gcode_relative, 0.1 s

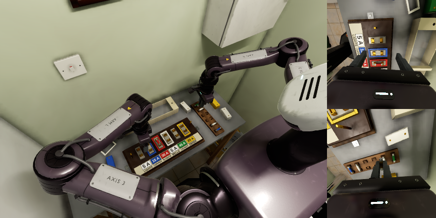R 468 -198 945, 0 0 -100, 98 -20 0, 9. L 420 201 972, 0 3 -100, 99 -12 0, 87. Base. Camera 83 298 1734, 48 -30 -82, -51 -86 2

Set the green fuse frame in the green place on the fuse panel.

T1 G91 G1 X12.2 Y7.9 Z0.9 A0.0 B0.1 C-3.8 S0.0
T2 G91 G1 X9.2 Y13.6 Z-3.0 A1.1 B-0.5 C-3.7 S50.9
